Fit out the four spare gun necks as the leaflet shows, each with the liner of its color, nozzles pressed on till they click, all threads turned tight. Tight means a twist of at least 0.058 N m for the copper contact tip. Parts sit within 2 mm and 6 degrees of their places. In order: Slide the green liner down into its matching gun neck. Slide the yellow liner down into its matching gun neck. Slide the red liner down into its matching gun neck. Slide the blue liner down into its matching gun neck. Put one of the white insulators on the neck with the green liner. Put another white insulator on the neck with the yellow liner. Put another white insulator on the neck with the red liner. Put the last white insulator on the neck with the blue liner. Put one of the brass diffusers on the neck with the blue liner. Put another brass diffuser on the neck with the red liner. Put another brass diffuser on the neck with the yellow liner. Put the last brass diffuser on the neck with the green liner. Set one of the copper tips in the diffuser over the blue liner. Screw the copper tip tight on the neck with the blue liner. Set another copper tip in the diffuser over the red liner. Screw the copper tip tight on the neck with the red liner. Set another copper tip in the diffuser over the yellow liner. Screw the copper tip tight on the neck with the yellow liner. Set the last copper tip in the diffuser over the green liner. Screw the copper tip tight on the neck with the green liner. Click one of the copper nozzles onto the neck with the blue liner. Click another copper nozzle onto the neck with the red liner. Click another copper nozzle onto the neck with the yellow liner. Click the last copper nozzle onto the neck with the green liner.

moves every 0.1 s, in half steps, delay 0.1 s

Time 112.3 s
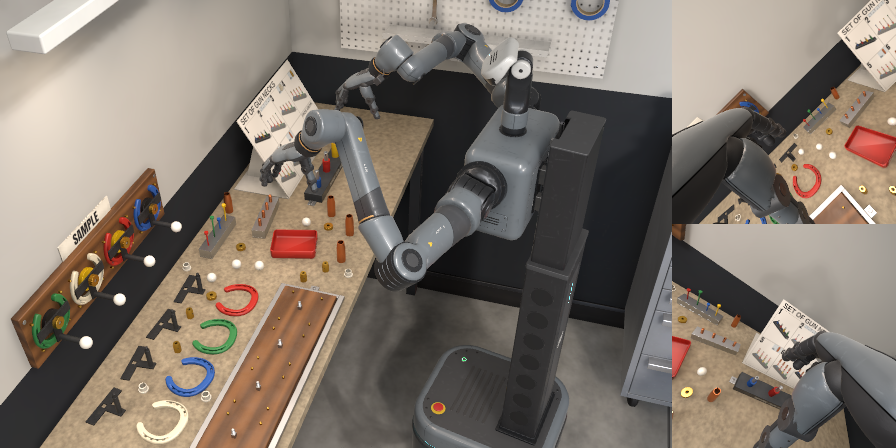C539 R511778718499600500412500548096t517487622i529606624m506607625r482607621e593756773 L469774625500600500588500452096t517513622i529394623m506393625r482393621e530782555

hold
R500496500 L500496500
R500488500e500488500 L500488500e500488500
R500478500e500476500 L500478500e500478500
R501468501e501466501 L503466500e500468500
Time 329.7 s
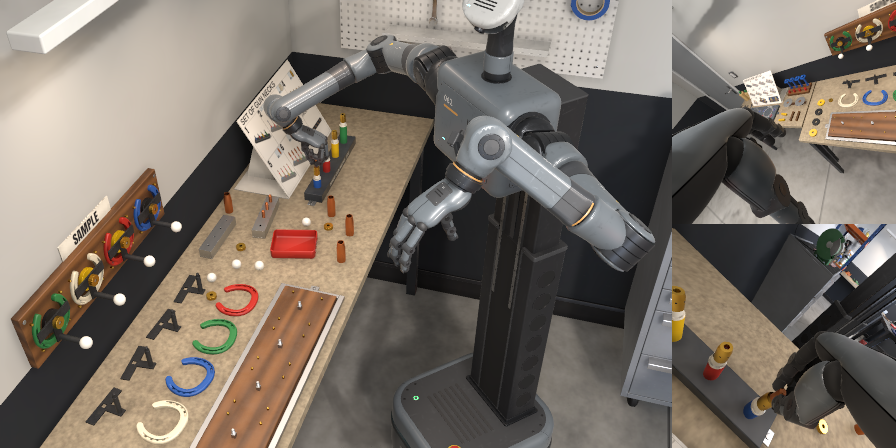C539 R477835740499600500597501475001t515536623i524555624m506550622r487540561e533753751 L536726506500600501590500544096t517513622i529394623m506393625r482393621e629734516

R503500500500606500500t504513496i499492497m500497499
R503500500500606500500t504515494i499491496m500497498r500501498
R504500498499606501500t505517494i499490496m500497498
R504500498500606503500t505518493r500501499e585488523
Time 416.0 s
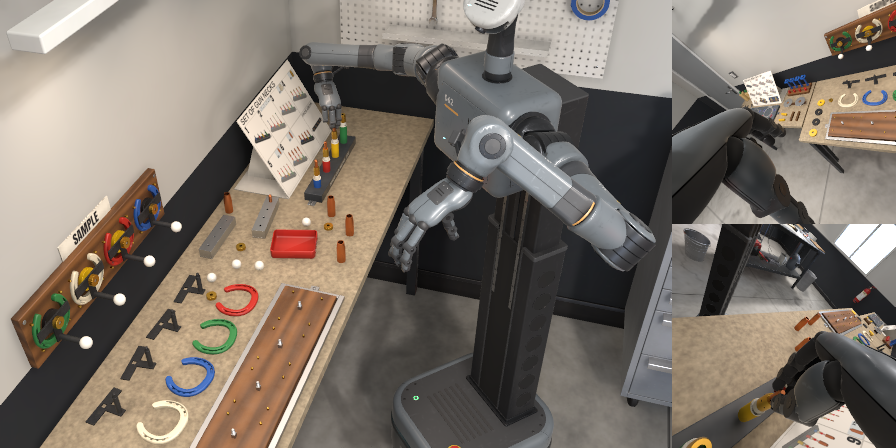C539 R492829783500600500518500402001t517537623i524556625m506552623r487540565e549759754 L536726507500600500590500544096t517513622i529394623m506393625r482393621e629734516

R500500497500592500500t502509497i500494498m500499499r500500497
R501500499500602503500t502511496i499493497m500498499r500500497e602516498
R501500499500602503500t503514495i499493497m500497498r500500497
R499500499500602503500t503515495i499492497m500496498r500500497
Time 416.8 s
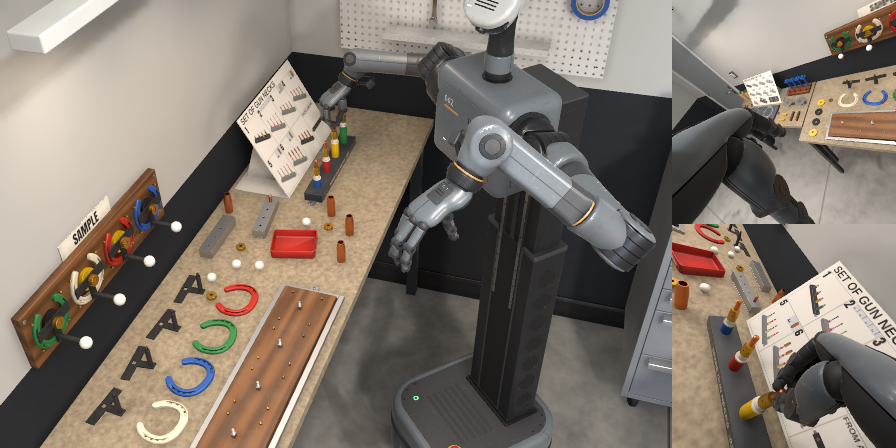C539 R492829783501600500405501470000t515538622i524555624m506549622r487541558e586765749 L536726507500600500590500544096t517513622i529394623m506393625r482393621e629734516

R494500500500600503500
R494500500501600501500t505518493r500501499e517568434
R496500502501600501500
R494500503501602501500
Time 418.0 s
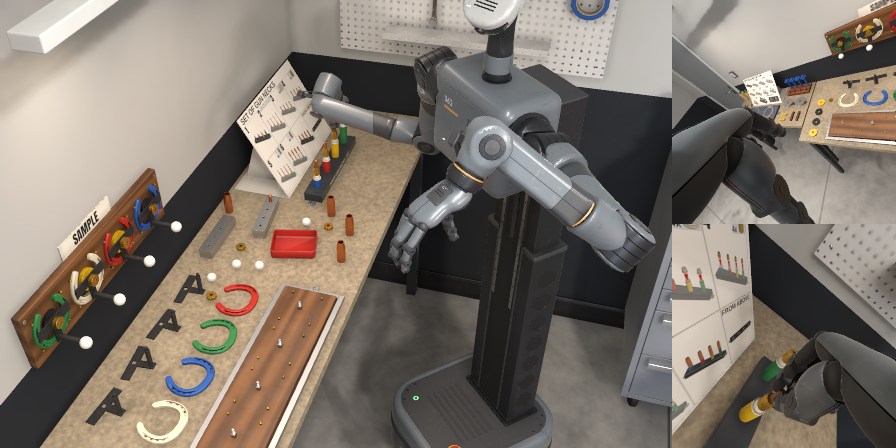C539 R491829783498600500537501593000t515538623i524555625m506548621r486543557e563800716 L536726506500600500590500544096t517513622i529394623m506393625r482393621e629734516

R500498503501522499500t500499500r500499500
R500498503501488499500t500499500i500501500m500502500
R502498504499452499500t501498500i500502500m500503500e553496513
R500500503499420499500t501498500i500504500m500505501
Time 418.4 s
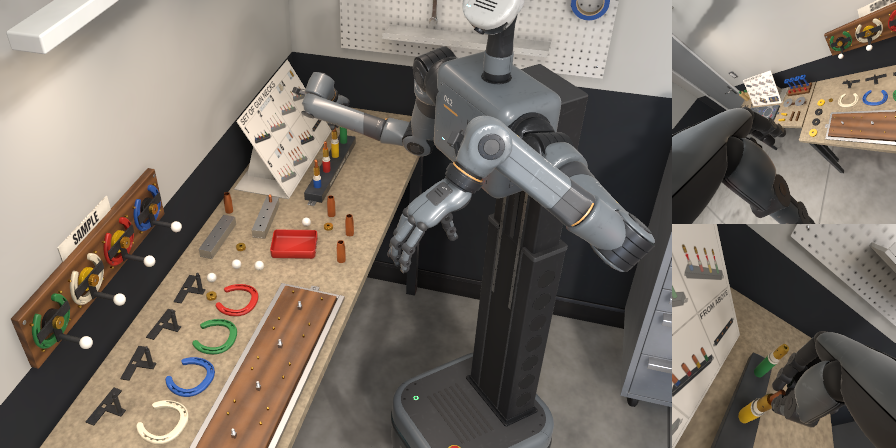C539 R492829783499600500545500589001t515535624i524556625m506549621r487542557e556800715 L536726506500600500590500544096t517513622i529394623m506393625r482393621e629734516

R500500503499402499500t501493500i501508500m500514502r500499504
R500500500499398499500t502493500m500516503r500498506e606472526
R500500500500398500500t501496500i500504500m500511502r500498506
R500500500500396500500t501500500m500503501r500500506
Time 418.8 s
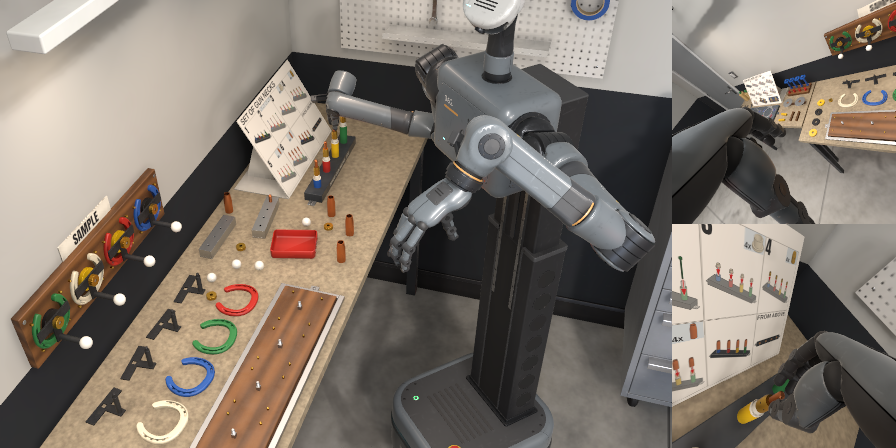C539 R492829783499600500476500597019t517528624i525564625m506564624r487540561e576797719 L536726507500600500590500544096t517513622i529394623m506393625r482393621e629734516

R500500500500396500500t500502500
R500500500500398500500
R501500499499398499500r500500501
R500502500499396499500
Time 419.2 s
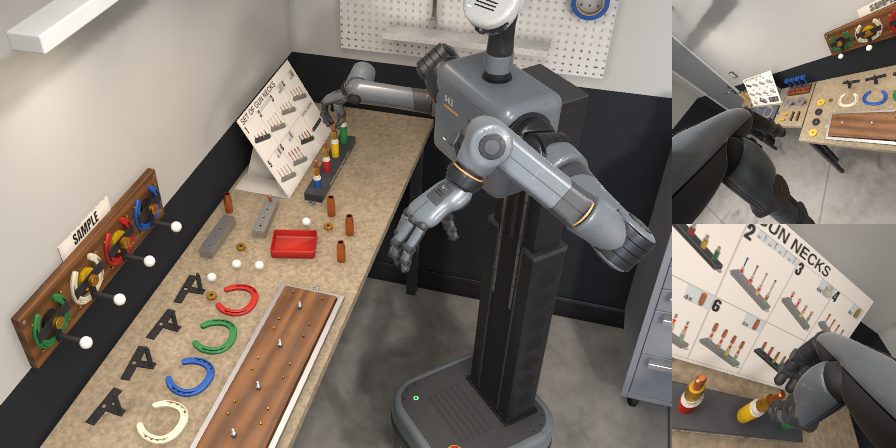C539 R492829783499600500416500554019t517529624i525564625m506565624r487540566e593784729 L536726507500600501590500544096t517513622i529394623m506393625r482393621e629734516

R501502501499398499500
R501500501497398500500e466440561
R497498500499398501500
R496496499497396503500t500501500i500499500
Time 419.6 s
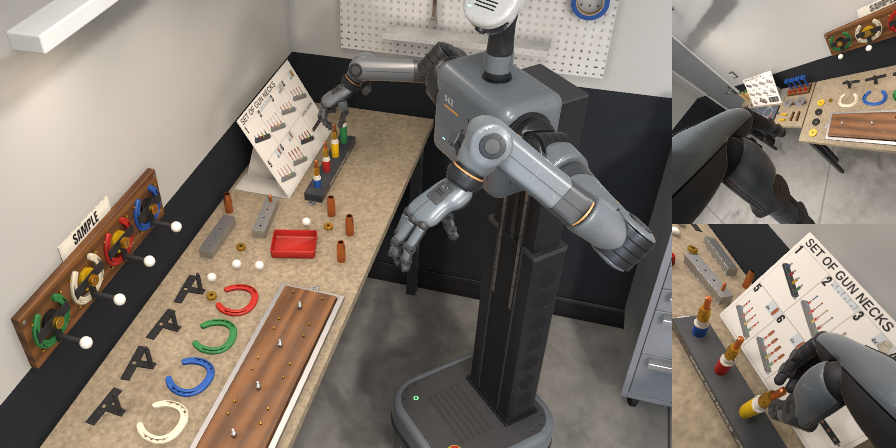C539 R492829784500600500402500481019t517530624i525564625m506564624r487540566e592766745 L536726507500600500590500544096t517513622i529394623m506393625r482393621e629734516

R497498500497396500500t500505500i500495500m500496501
R497498500497398500500t500505500
R499498499499398501500t500505500i499494500m500495500
R499496499500396500500t500505500i499494500m500494500
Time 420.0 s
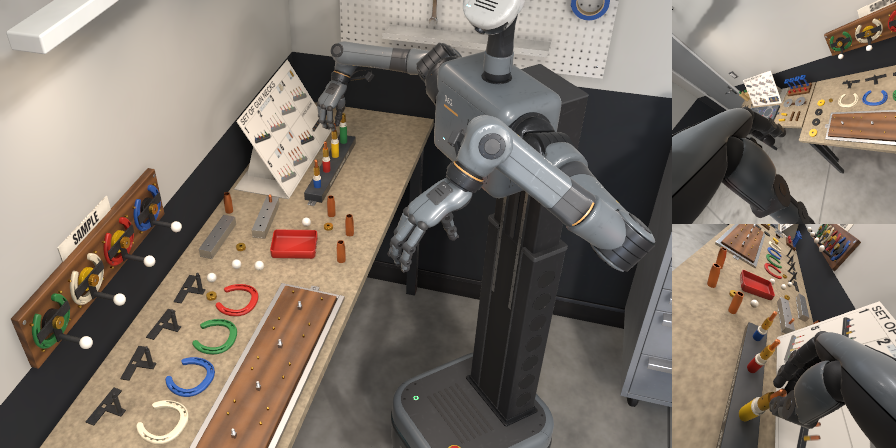C539 R492829783500600499434499425012t517533624i525561625m506562625r487540566e574764752 L536726507500600500590500544096t517513622i529394623m506393625r482393621e629734516

R499496499499396499500t500503500i499494500m500494500
R497496500499398499500t500499500i499494500m500494500
R497496500499424499500t500503499i500497499m500499499
R499496501500464500500t501512496i500494497m500497497r500500499
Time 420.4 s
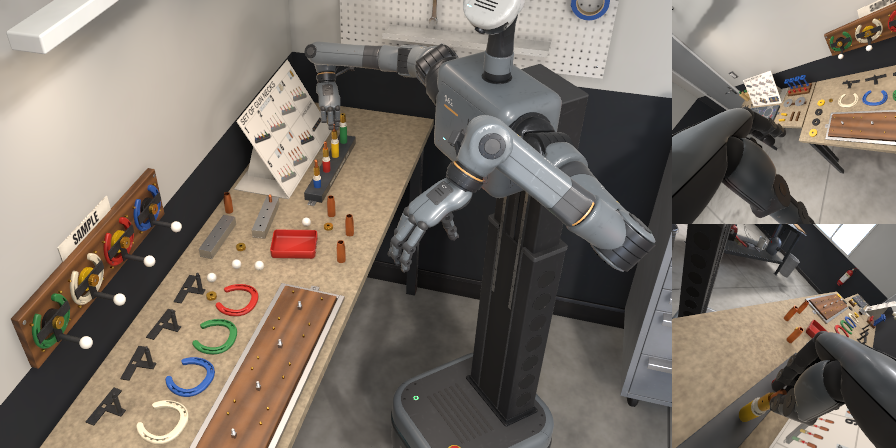C539 R492829783500600500511500401004t517535624i524556626m506554625r487540566e553760754 L536726507500600500590500544096t517513622i529394623m506393625r482393621e629734516

Rt502519493i499490495m500494496r500500497
R500496500t502522492i499487495m500492496
Ri499487495m500495498r500500497
R500496497500526500500r500500497
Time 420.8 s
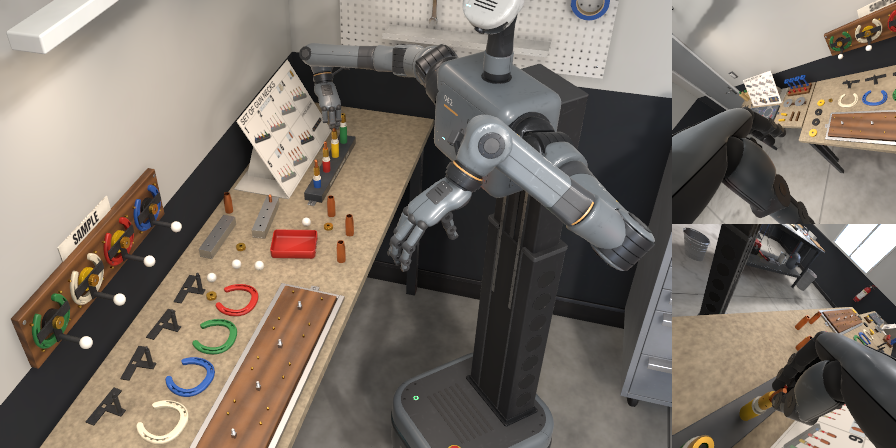C539 R492829784500600500520500402000t516539623i524556625m506549621r487540564e549760754 L536726507500600500590500544096t517513622i529394623m506393625r482393621e629734516

R500496494500566500500i499486494m500499499r500500497
R500496494500592500500r500500497e587508503
R500496497500600503500t505519493m500499500r500500497
R500496497500602503500
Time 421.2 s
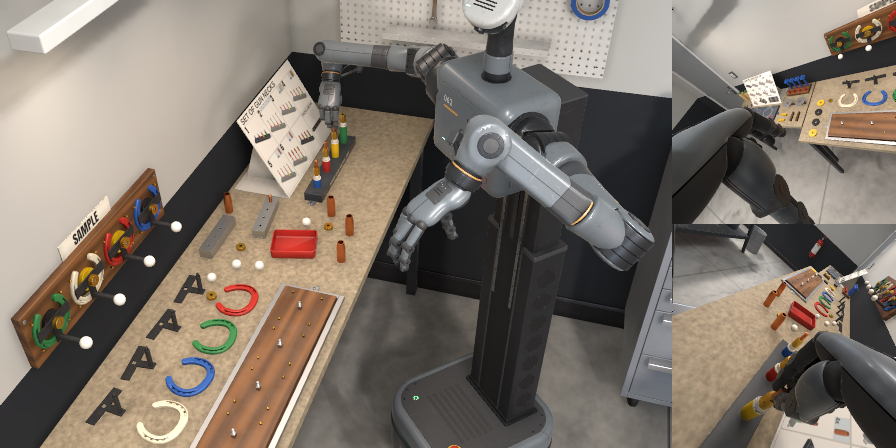C539 R492829784501600500469500405000t515539623i524555625m506549621r487540560e559761755 L536726507500600500590500544096t517513622i529394623m506393625r482393621e628734516

R496496496500602503500
R497498497500600503500r500501499
R497498497501600501500
R496498499501602501500e577526457
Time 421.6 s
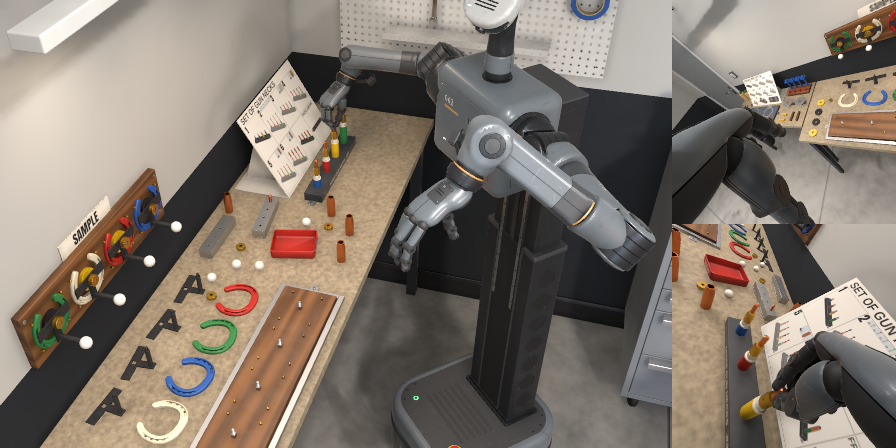C539 R492829784500600499412500452000t515539623i524556625m506548622r487541558e581765750 L536726507500600500590500544096t517513622i529394623m506393625r482393621e629734516

R496498499500602503500t506519492r500501499e561540447
R494496500500600503500
R494496500503600503500e517568434
R493496502503600503500
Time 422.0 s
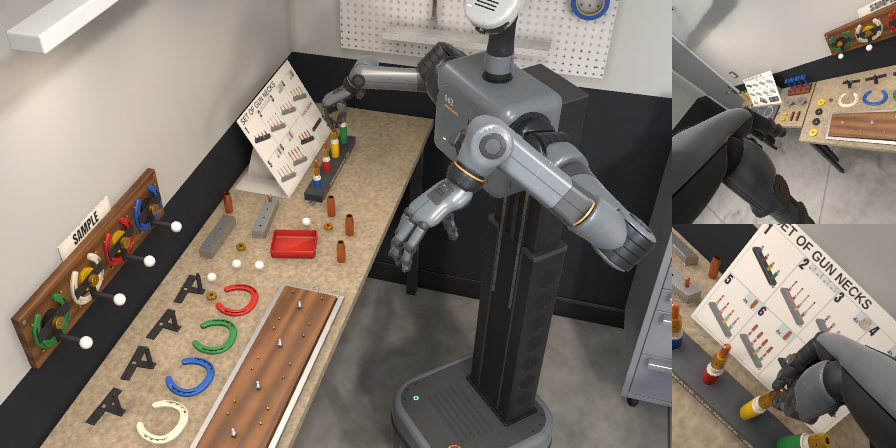C539 R492830783500600498403500526000t516539623i524556625m506548622r487542557e595771740 L537726507500600500590500544096t517513622i529394623m506393625r482393621e629734516

R494496503501602501500
R494496503503602500500
R496494504503602500500
R496494504503602500500
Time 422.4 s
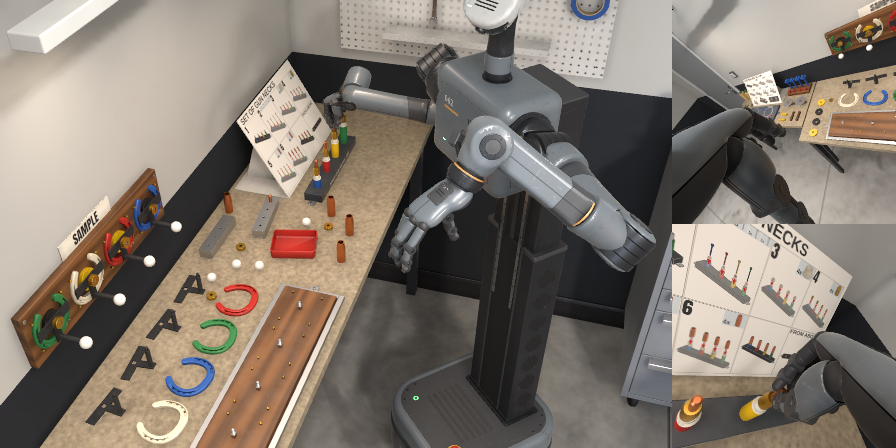C539 R492830783499600499448500585000t516538623i524555625m506548622r487542557e589789725 L536726506500600500590500544096t517513622i529394623m506393625r482393621e629734516

R496496504501602499500
R499494504501600499500e396528481
R499494504501600499500m500501500r500501500
R499494504503586497500t503509497i499494498
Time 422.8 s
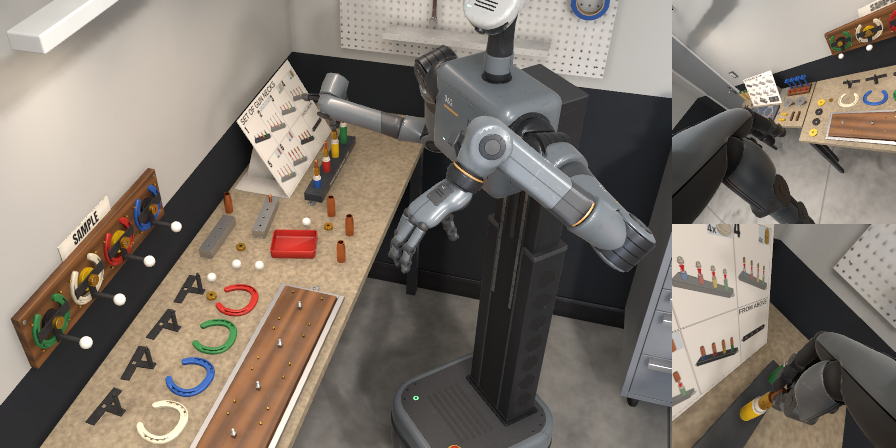C539 R492830783498600499520501598000t516538623i524555625m506548621r487542557e569799717 L536726506500600500590500544096t517513622i529394623m506393625r482393621e629734516

R500494503503560497500t500499500i500501500m500499500r500499500
R502494504501524499500m500501500r500499500
R502494504499488499500t500499500i500501500m500502500
R502496504499450499500t500499500i500502500m500503500e553496513
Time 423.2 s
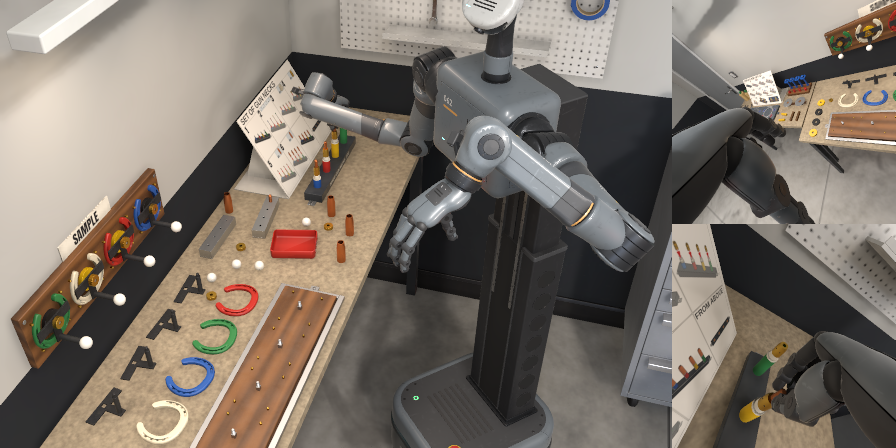C539 R492829783499600500552500586000t515536624i524557625m506548621r487542557e555800714 L536726507500600500590500544096t517513622i529394623m506393625r482393621e629734516

R500498503500420497500t501498500i500503500m500504501
R500500503500404497500t501493500i501507500m500514502r500499504
R501502501499398499500t501493499m500516502r500498506e606472526
R500502500499396499500t501495500m500511502r500498506
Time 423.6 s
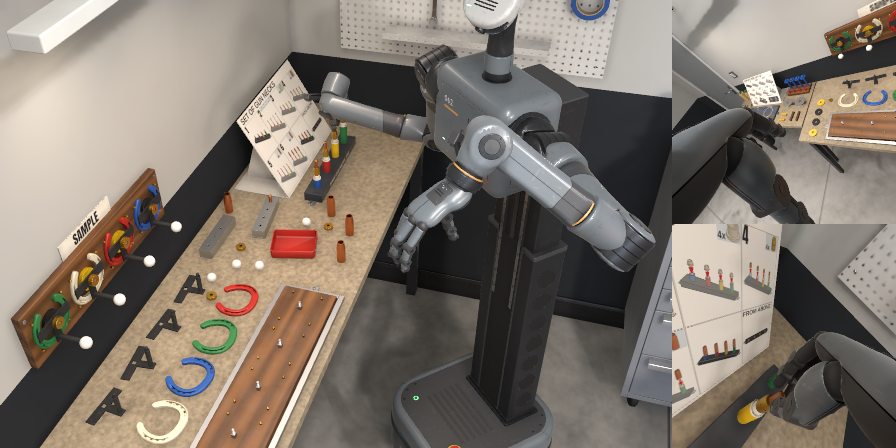C539 R492829783499600500495500600013t516531624i525562625m506558623r487541559e570799717 L536726507500600500590500544096t517513622i529394623m506393625r482393621e629734516

R501502499500398500500t501500500m500503501r500500505
R501500499500398500500t500502500m500499501r500500504
R501500499499396499500
R500502500499396499500
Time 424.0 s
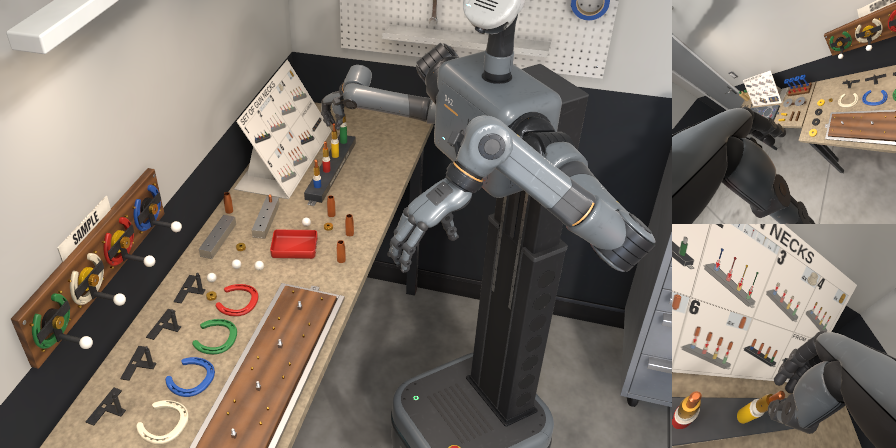C539 R492829783499600500427499569019t517529623i525564625m506564624r487540566e589788725 L536726507500600501590500544096t517513622i529394623m506393625r482393621e629734516

R501504501499398499500
R503504503499398499500
R503502503497398500500e468438562
R499498501499398501500
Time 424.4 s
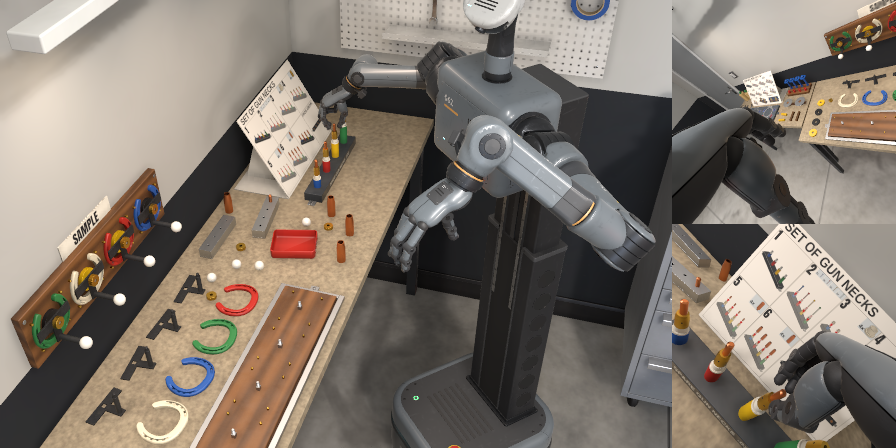C539 R492829784500600500400500500018t517530623i525564625m506564625r487540566e594769742 L536726507500600500590500544096t517513622i529394623m506393625r482393621e629734516

R497496500499396501500i500498499m500499500
R499498499497396500500t500504500i499493499m500495500
R500500500497398500500i499494500m500495500
R500498500499396499500t500504500m500495500
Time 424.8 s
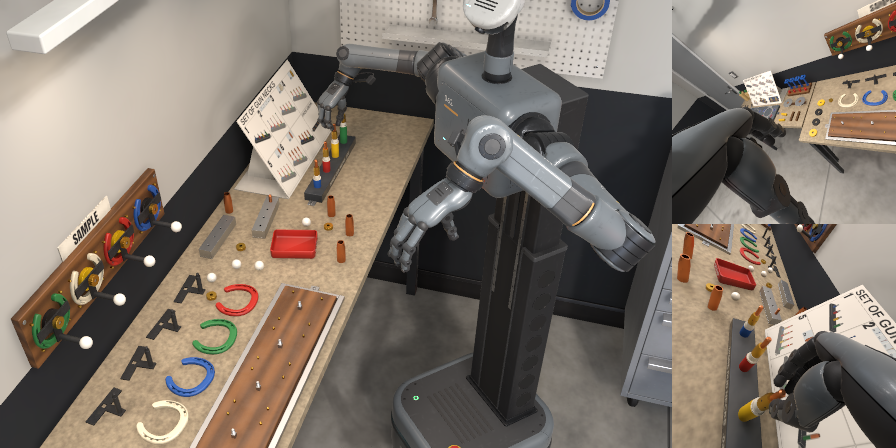C539 R492829783499600500427499431013t517531623i525560624m506561625r487540566e580764751 L536726507500600500590500544096t517513622i529394623m506393625r482393621e629734516

R500498500499396499500t500504500i500495500m500495500
R500498500499398499500t500504500i499494500m500495500
R500496500500398500500t500499500i499494500m500494500
R499496501500424500500t500504499i500497499m500498499
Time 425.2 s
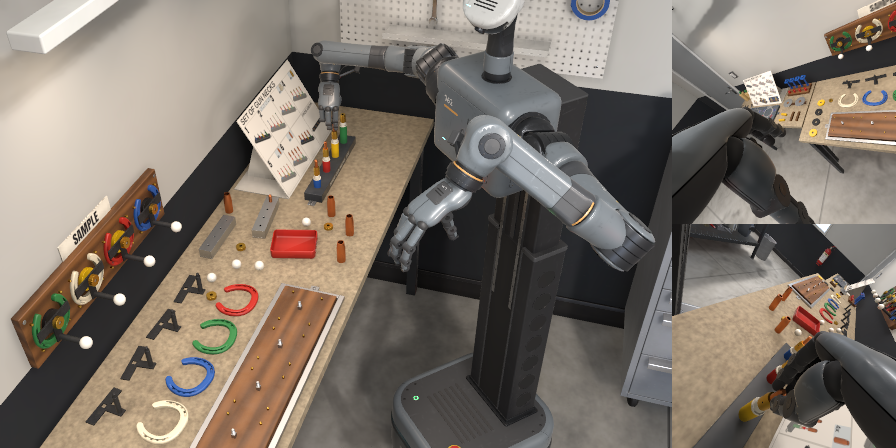C539 R492830783499600500495500400004t517535624i524556626m506555625r487540566e557761754 L536726507500600500590500544096t517513622i529394623m506393625r482393621e629734516

R499496501499464499500t501512496i500493497m500496497r500501498
Rt502519493i499489495m500494496r500500497
R501498501t502520492i499488494m500494496r500500497
Rt502513496i499489496m500498499r500500497
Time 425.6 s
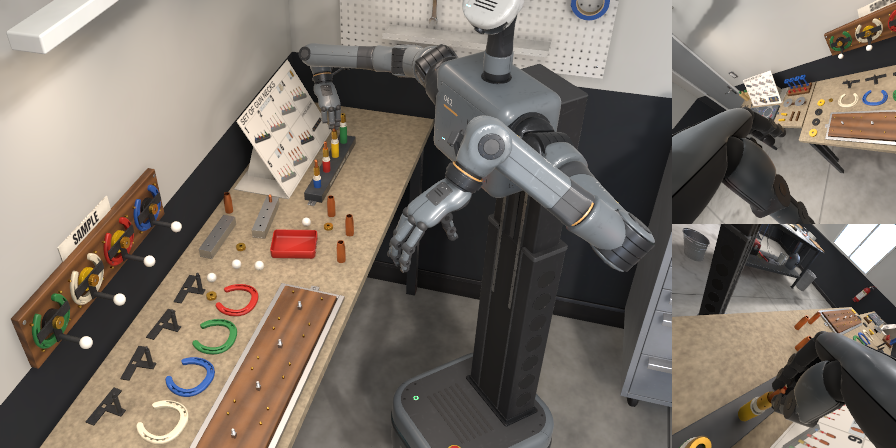C539 R491829783500600499520499402000t516538623i524557625m506549622r487540564e549760754 L536726507500600500590500544096t517513622i529394623m506393625r482393621e629734516

Rt503506499i499491497m500502502r500500497
Rt504508498i499490497m500502502r500500497
R501494496t504512496i499489496m500499500r500500497
Rt503507498i499492497m500501500
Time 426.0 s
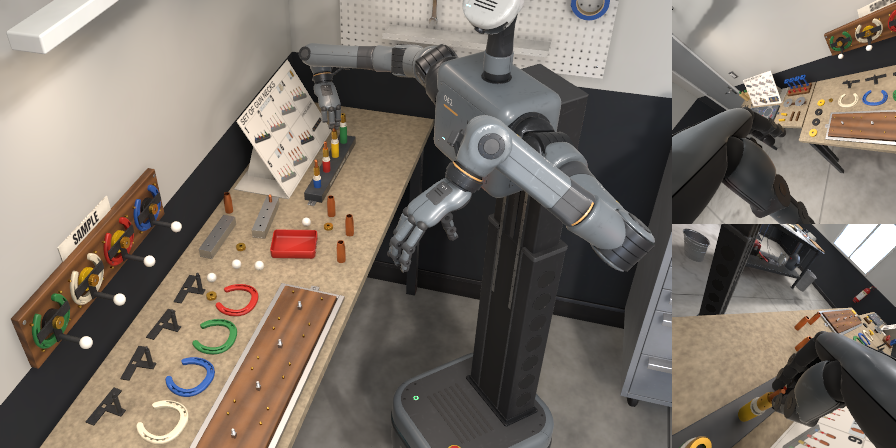C539 R491829783500600499520499402000t515537623i524556625m506549622r487540560e548760754 L536726507500600500590500544096t517513622i529394623m506393625r482393621e629734516

Rt504510497i499492497r500501498
Rt504512496i499491496m500500499r500501498
Rt503508498i499492497m500501500
R501496499500506500500t504511497i499491497m500499500r500501499
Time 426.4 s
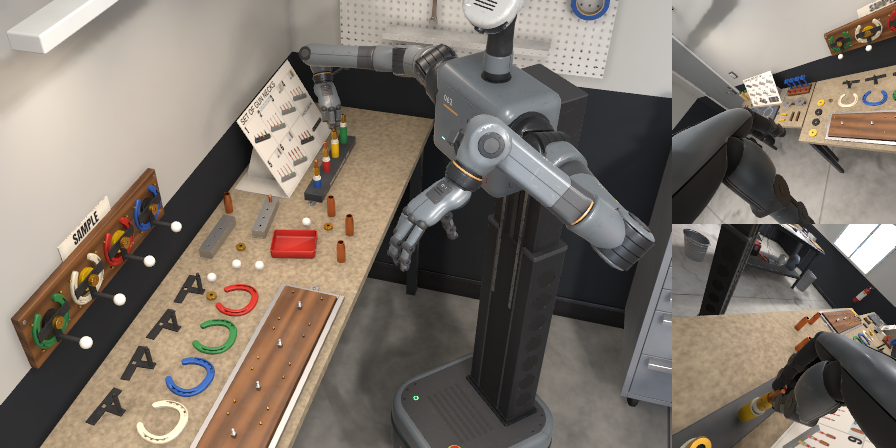C539 R491829783500600499520499402000t516537623i524556625m506549622r487541557e549760754 L536726507500600500590500544096t517513622i529394623m506393625r482393621e629734516

R501496499500542500500t504513496i499490497
R501496499501580501500t504515495i499489496m500497499r500501499
R503496497501598501500t504517493i499488495m500497498e596512504
R503496497500600500500t505519492i499487494m500497498
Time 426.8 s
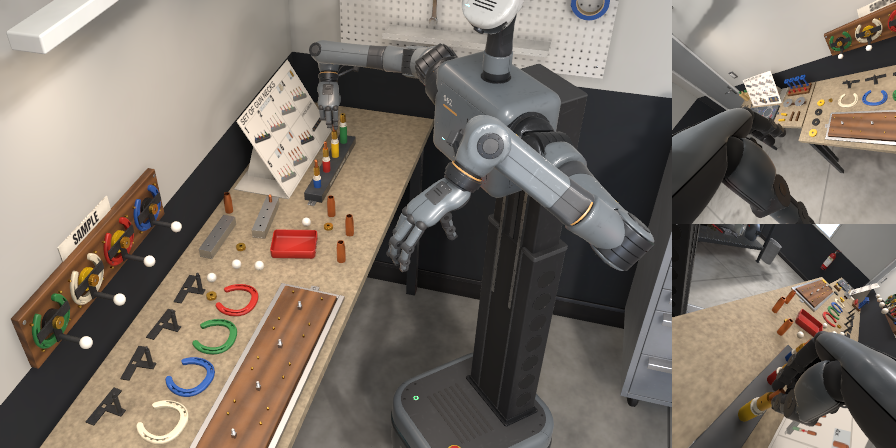C539 R491829783500600500480500402000t516537623i524555625m506548622r486542556e556761754 L536726507500600500590500544096t517513622i529394623m506393625r482393621e629734516

R500496497500600500500
R500496497501602501500t506519493
R501496496503602503500t506518493
R501496496500600503500e589518462
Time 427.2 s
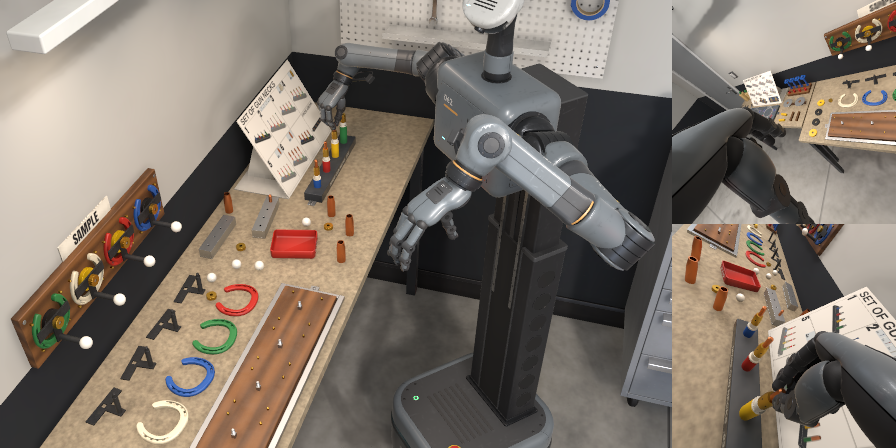C539 R492829784501600500418500443000t515538623i524556625m506547621r486542556e578764751 L536726507500600500590500544096t517513622i529394623m506393625r482393621e629734516

R500496497500600503500e571532451
R498496496501602501500
R498494496503602503500e534556439
R497494497503600503500
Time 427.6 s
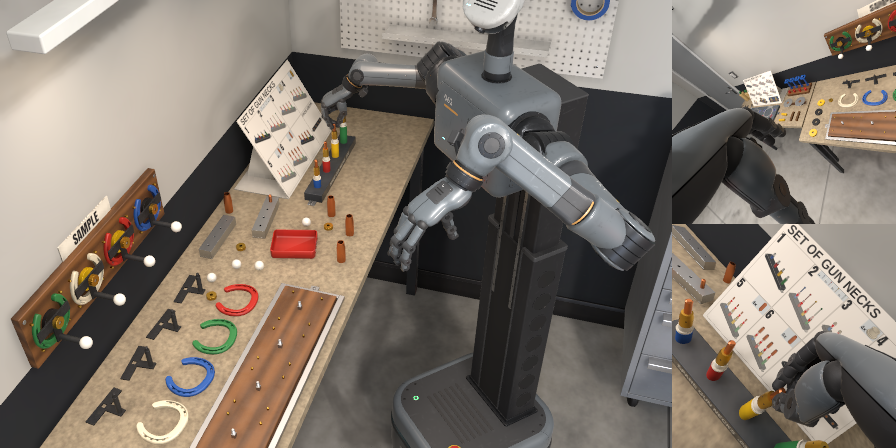C539 R492829784500600499401501515000t516538623i524556625m506547621r486542556e594770742 L536726507500600500590500544096t517513622i529394623m506393625r482393621e629734516

R497494497501600501500i499485494m500497499
R496494499503602500500
R496494499503602500500
R499494499503600500500
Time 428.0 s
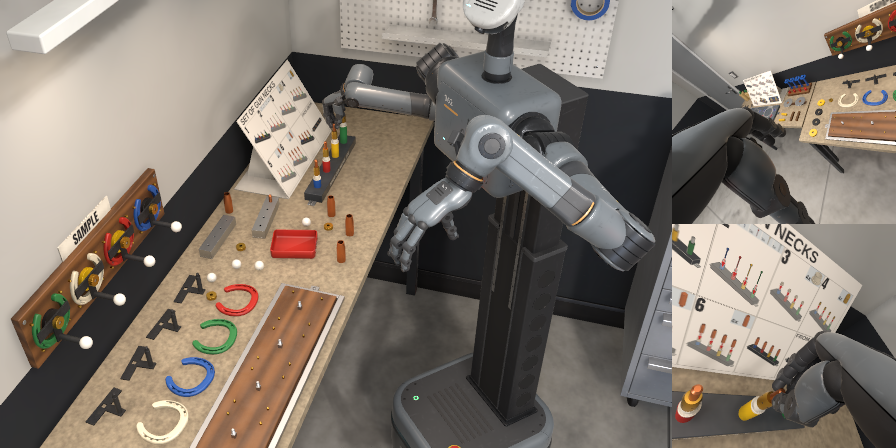C539 R492830783499600498439501579000t516537623i524556625m506546621r486542556e591787727 L536726507500600500590500544096t517513622i529394623m506393625r482393621e629734516

R497494500503600500500
R497494500503602500500
R497494500503602500500
R497494500503596497500t505514495i499489496m500499499
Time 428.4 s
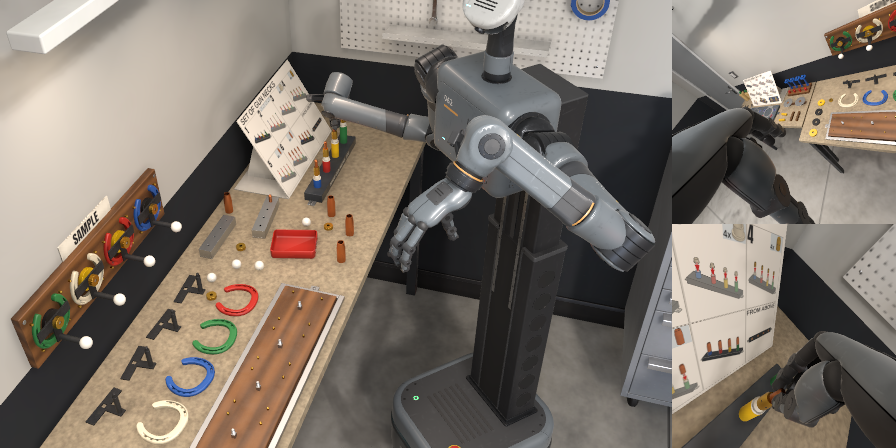C539 R492830783498600499501501600000t516537623i524555625m506546621r486542556e573798717 L536726507500600500590500544096t517513622i529394623m506393625r482393621e629734516

R497492500501574496500t502505499i500496499e415502496
R499492501501546499500t500499500i500501500m500501500
R499494501501508499500t500499500m500501500
R500496500501474499500t500499499i500502499m500503500
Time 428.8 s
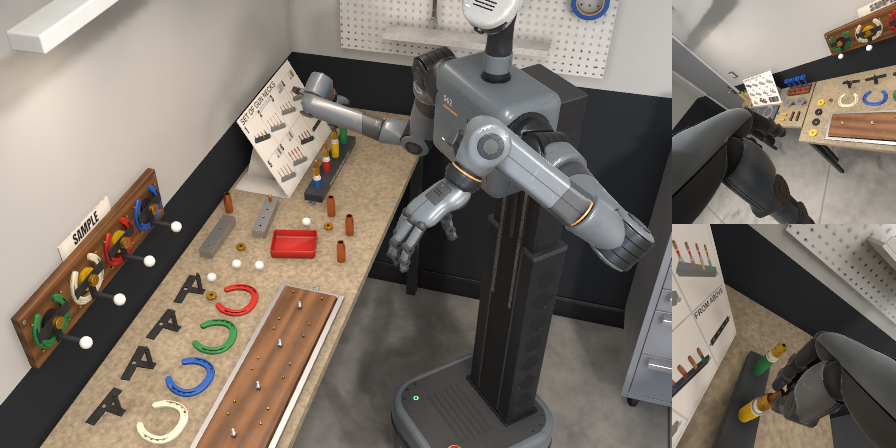C539 R492829783499600500553501585000t515535623i524556625m506547621r486542556e555800715 L536726507500600500590500544096t517513622i529394623m506393625r482393621e629734516

R500496500500438500500t500499500i500503500
R500498500499412499500t500495500i501507500m500510502r500499502
R500500500499400499500t501493500i501507500m500516503r500499505e606478523
R499502501500398500500t501495500m500516503r500498507
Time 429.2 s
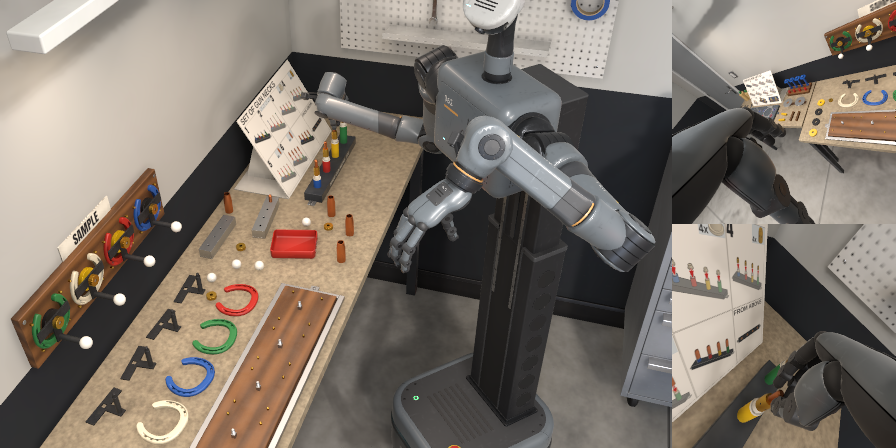C539 R492829783499600500506500600009t515532623i525562625m506554622r487542557e567799716 L536726506500600501590500544096t517513622i529394623m506393625r482393621e629734516

R500500500500398500500t501499500i500501500m500508502r500498506
R499500499500398500500m500501501r500499505
R499500499499398501500e572432557
R500500500499398501500
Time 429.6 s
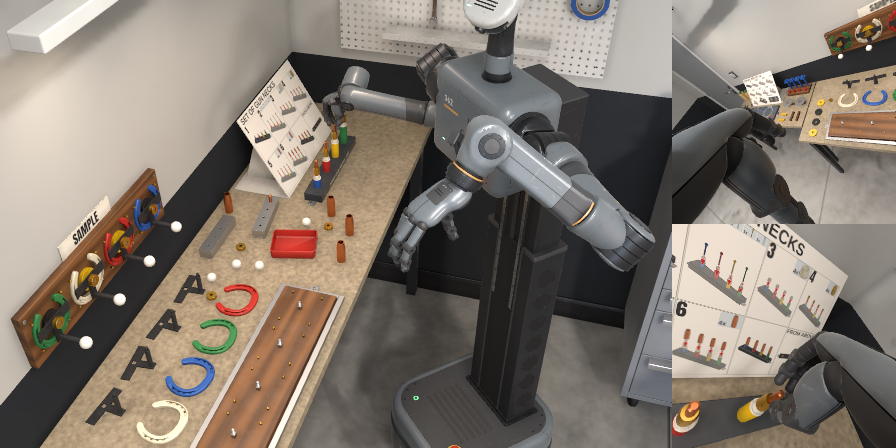C539 R492829783500600500435500576019t517529623i525564625m506564624r487540565e587791723 L536726507500600500590500544096t517513622i529394623m506393625r482393621e629734516

R500502500499398499500r500500501
R500502500499398499500e510410579
R501502501497398500500
R500500500497400500500e456452555
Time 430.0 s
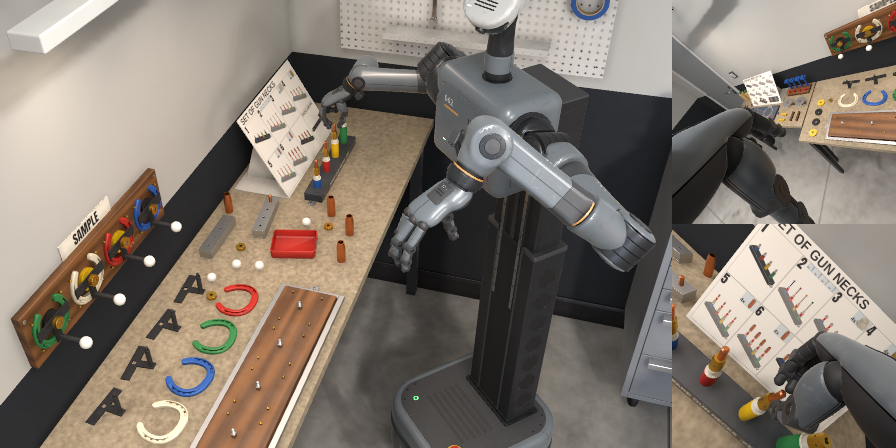C539 R492829783500600500401500510018t517529623i525564625m506564624r487540566e595772740 L536726507500600500590500544096t517513622i529394623m506393625r482393621e629734516

R497498500499398501500
R497498500499398501500t500501501i500496500m500498501
R497498500497398500500t500504501i499494500m500496501
R499500499499398499500t500504500i499494500m500495500
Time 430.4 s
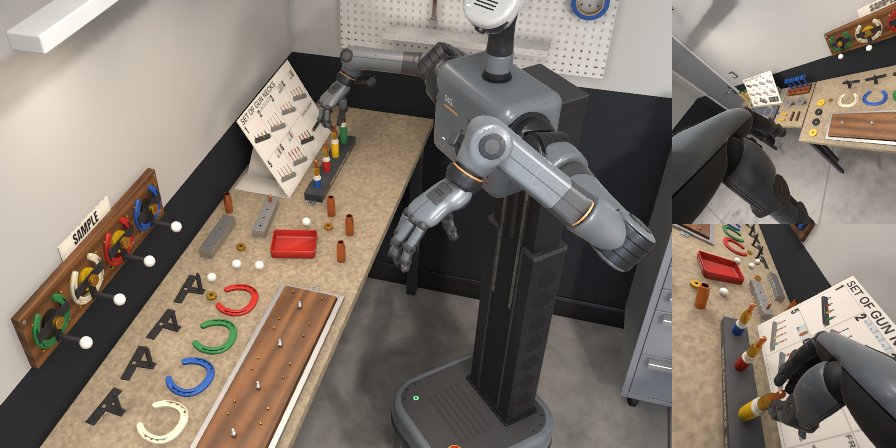C539 R492829783499600500420500440016t517530624i525562625m506563625r487540566e583765750 L536726507500600500590500544096t517513622i529394623m506393625r482393621e629734516

R499498499499398499500t500506500i499494500m500494500
R499498501499398499500t500506500i499494500m500494500
R499498501499398499500t500501500i499494500m500494500
R500496500500404497500t500504499i500497499m500498499
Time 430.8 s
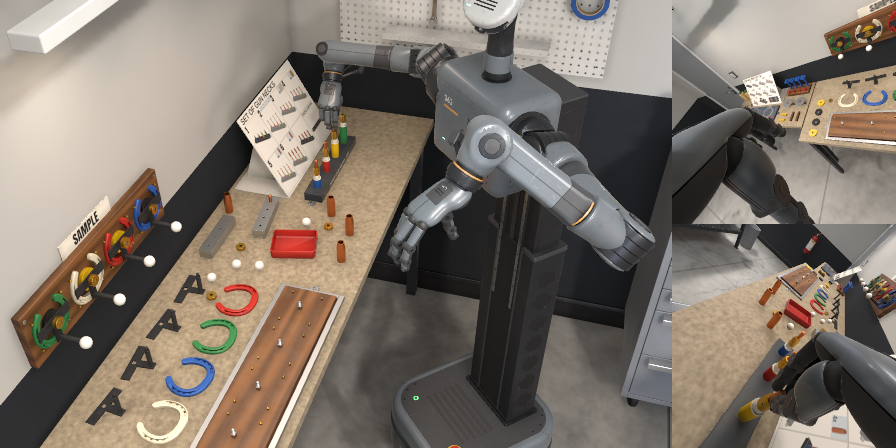C539 R492829783499600500484499401004t517535624i524555626m506555625r487540566e561762754 L536726507500600500590500544096t517513622i529394623m506393625r482393621e629734516

R499496499500440497500t501512496i499493497m500496497r500501498
Rt502520493i499490495m500494496r500500497
Rt502522491i499489495m500493496r500500497
Rt502521492i499487495r500500497
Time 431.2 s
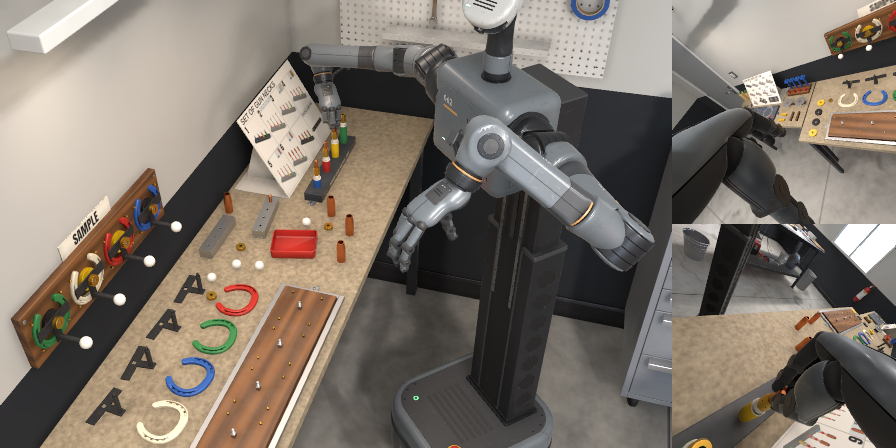C539 R492829783500600500519500402000t517537623i524554625m506550622r487540564e550759754 L536726507500600500590500544096t517513622i529394623m506393625r482393621e629734516

R500496497500506500500r500500497
R500496497500540500500r500500497
R500498497500578500500r500500497
R500498497500598500500e591514501
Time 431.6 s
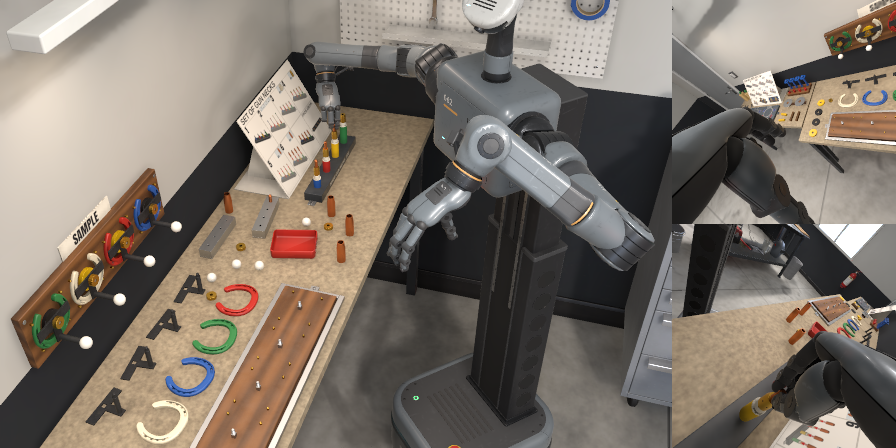C539 R492829783500600500499500400000t516537623i524554625m506549621r487540560e552760754 L536726507500600500590500544096t517513622i529394623m506393625r482393621e629734516

R500498497500602500500t504520492i499487494m500498499r500501498
R498498496501602501500
R498498496501602501500
R497498497500602503500r500501499e598508473
